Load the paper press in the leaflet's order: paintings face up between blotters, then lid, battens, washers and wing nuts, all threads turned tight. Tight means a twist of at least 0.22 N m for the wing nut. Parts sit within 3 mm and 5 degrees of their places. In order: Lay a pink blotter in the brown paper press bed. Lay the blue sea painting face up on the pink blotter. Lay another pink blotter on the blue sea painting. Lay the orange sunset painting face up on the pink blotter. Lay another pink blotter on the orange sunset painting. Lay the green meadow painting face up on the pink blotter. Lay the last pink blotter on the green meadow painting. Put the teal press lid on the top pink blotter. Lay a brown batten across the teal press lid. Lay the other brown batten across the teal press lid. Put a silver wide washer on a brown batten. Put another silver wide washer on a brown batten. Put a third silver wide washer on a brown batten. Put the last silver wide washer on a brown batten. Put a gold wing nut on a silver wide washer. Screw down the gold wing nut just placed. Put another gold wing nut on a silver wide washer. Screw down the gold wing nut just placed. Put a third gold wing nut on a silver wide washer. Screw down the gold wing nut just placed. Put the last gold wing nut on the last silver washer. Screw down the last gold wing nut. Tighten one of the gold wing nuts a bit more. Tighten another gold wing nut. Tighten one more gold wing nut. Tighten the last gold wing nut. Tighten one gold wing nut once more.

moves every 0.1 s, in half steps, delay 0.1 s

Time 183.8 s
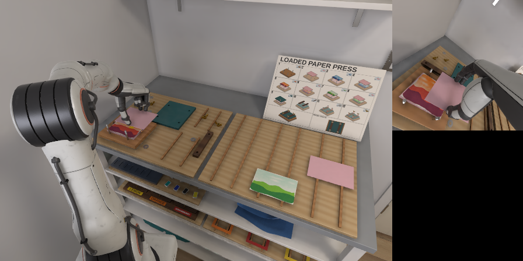C541 R424652459502600501544498590083t520514677i534616678m509620678r486560579l469560573e441556332

R449516515
R474520507
R493512501
hold
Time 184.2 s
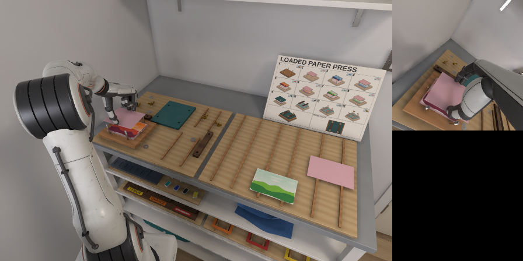C541 R412655463502600501543498590083t520514677i534616678m509620678r486560579l469560573e436558339

hold
hold
hold
hold
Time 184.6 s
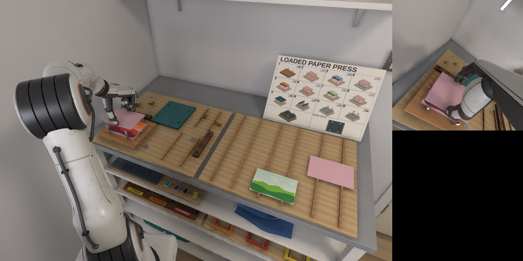C541 R411656463501600501543498590083t520514677i534616678m509620678r486560579l469560573e436558339

R503498497
R506498498
hold
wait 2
R500514497498500501500
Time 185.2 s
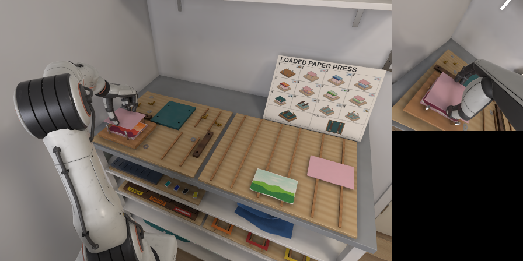C541 R412656463501600501543498590083t520514677i534616678m509620678r486560579l469560573e437558338

R499534496497502500500
R500546497497502500500
R500544497
R503536497
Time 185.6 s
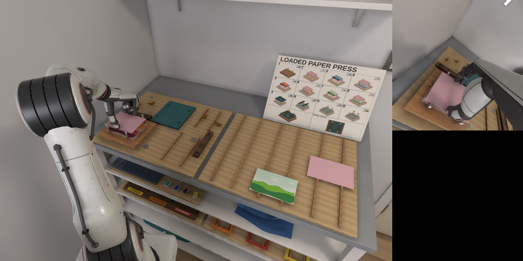C541 R412662463501600500544500590083t520514677i534616678m509620678r486560579l469560573e435559341

R502522499
R502510499
Rt502524498r500501500
Rt502518499i499493500m500492499r500500502l501499502
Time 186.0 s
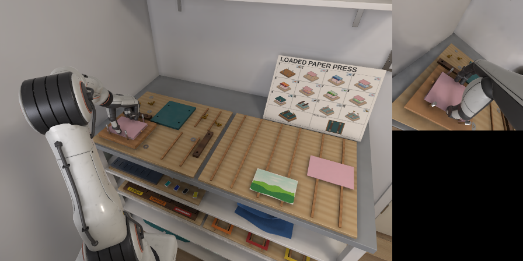C541 R412668463501600499544500590083t520514677i534616678m509620678r486560579l469560573e435559343

Rt502506500i499500500m500498500r500498509l501497507
Rt501498500i500505500m500502500r500498507l501498507
Rt501497500i500506500r500498510l500499504
Rt500496500r500499507l500500502
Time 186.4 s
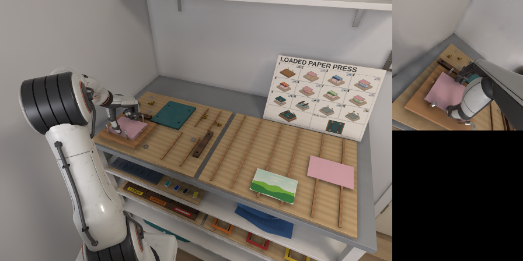C541 R412668463501600499544500590083t521514677i533617678m509621678r486558587l469557579e435559343

Rt500498500r500499504l500500502
Rr500500502l500500502
Rl500500502
hold
Rl501499501
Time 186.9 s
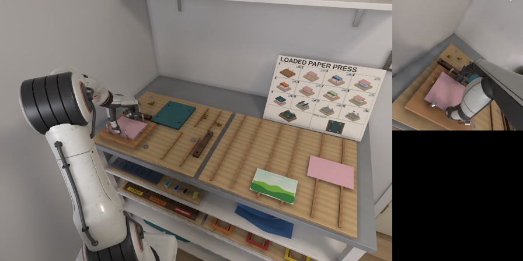C541 R412668463501600499544500590090t521511677i534622678m509622678r486557594l469557583e435559343

R503496497m500501500l501499501
R503478497l501499501
R506456495l501499501
R521436487
R538428477m500499500
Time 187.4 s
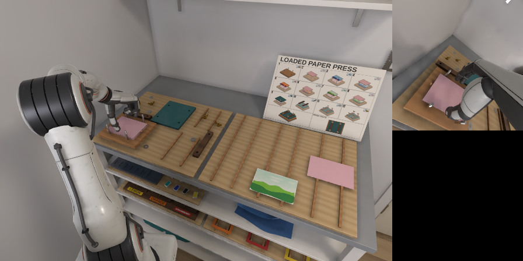C541 R412662462501600500544500590090t521511677i534622678m509622678r486557594l470556584e435559341

R565444465
R584468453
R596492448500500500500
R599502446
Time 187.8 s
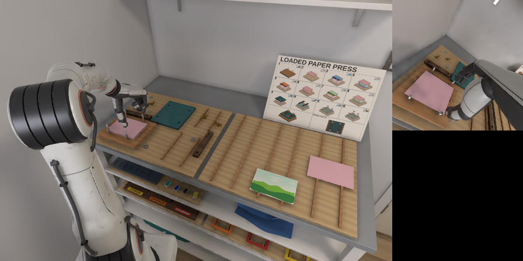C541 R427652454500600500544500590090t521511677i534622678m509622678r486557594l470555584e441555329

R596508446
R594506447
R594506447
R593506448
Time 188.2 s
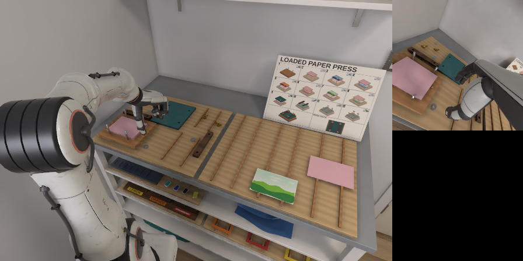C541 R449653443500600500543500590090t521511677i534622678m509622678r486557594l470555584e445554315

R594508450
R596508448
R596508446
R594506447500500497500
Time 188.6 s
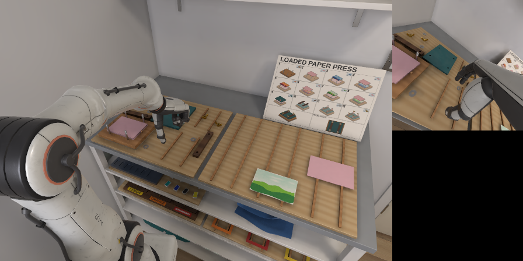C541 R469655432500600500543500590090t521511677i534622678m509622678r486557594l470555584e444554305

R596506448
R596506448
R596508448
R596508448
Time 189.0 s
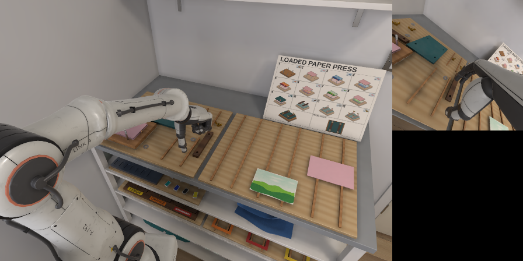C541 R490657420500600501543499590090t521511677i534622678m509622678r486557594l470555584e440555301

R594508447
R594508447
R596508448
R596508448
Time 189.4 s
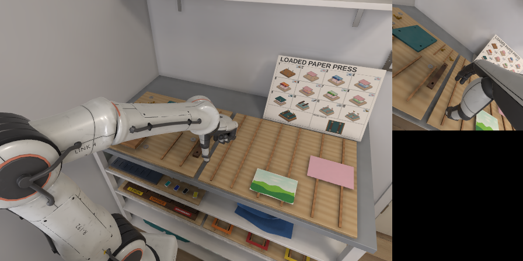C541 R511659409500600501543499590090t521511677i534622678m509622678r486557594l470555584e438555305

R596508448
R593508448
R593508448
R596508448
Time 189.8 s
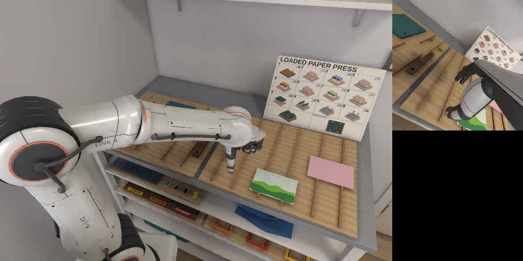C541 R532660398500600501543499590090t521511677i534622678m509622678r486557594l470555584e443554312

R593508448
R591510449499498498500
R582516455
R571522462
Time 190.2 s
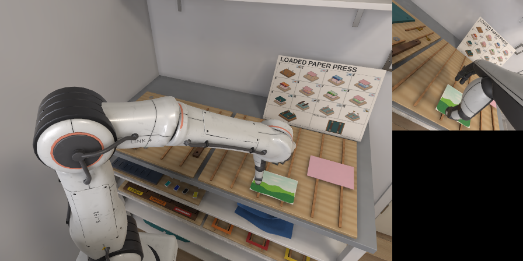C541 R553663387500600501542499591090t521511677i534622678m509622678r486557594l470555584e455554318

R546524473
R522522486
R507514496
hold
